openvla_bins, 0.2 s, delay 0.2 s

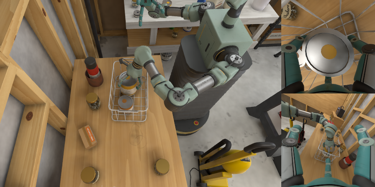R 34 -426 904, 8 92 -38, -99 10 4, 142, tips 0 -82 147, 71 41 147, -71 41 147. L -73 -70 1026, -36 54 76, -9 -83 54, 111, tips 0 64 147, 54 -30 147, -56 -32 147. Camera 951, 3 -49 -87

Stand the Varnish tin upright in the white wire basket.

128 128 128 128 128 128 255 128 128 128 128 128 128 128 128 128 128 128 128 128 128 128 233 128 128 128 128 128 128 129 128 128
